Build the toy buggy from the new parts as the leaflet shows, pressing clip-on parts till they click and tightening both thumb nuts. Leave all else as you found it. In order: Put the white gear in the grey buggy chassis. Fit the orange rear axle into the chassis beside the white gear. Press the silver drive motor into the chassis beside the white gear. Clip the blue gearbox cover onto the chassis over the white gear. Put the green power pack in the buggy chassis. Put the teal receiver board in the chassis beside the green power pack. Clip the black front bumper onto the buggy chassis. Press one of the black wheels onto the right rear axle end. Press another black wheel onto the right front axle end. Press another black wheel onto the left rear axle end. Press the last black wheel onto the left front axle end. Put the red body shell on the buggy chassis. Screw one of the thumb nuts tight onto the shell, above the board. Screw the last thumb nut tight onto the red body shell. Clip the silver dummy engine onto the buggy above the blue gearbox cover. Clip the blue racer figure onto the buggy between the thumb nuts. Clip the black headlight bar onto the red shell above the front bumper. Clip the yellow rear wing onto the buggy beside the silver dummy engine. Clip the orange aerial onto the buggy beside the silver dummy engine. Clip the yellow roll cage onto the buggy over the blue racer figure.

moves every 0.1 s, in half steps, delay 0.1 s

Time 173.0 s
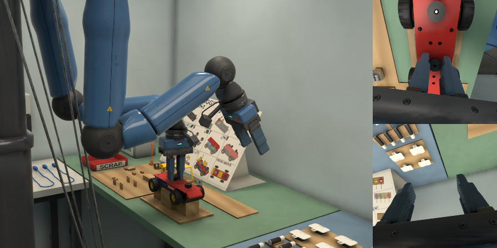C513 R546580559545587523454500589069e454565517 L493621609500600500406500467021e413564608

L500502500500612500500
L500502500500614500500
L500502500500614500500
L500502500500612500500
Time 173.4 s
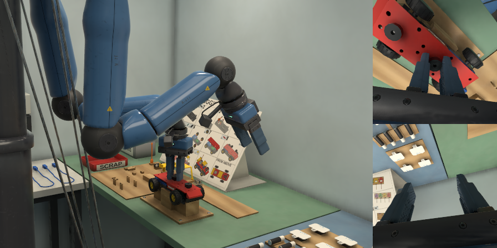C513 R546580559545587523454500589069e454565516 L493621609500600500413500550021e413564608

L500502500500612500500
L500502500500612500500
L500502500500612500500
L500502500500614500500
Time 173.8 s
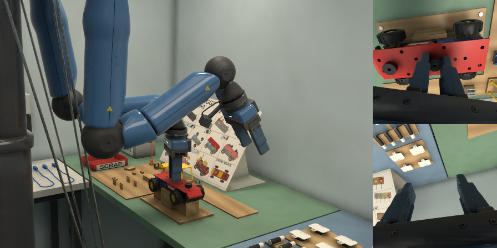C513 R546580559545587523454500589069e454565516 L493621609500600500481500598021e413564608

L501502498500614500500
L501502498500612500500
L500502500500612500500
L500502500500614500500
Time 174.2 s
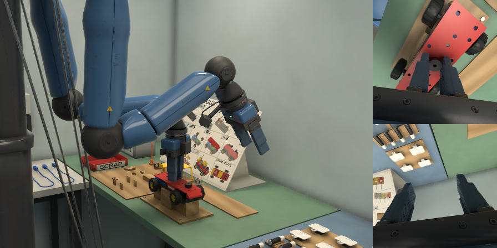C513 R546580559545587523454500589069e454565517 L493621609500600500562500579021e413564608

L500502500500614500500
L500502500500612500500
L500502500501612498500
L500502500500612500500
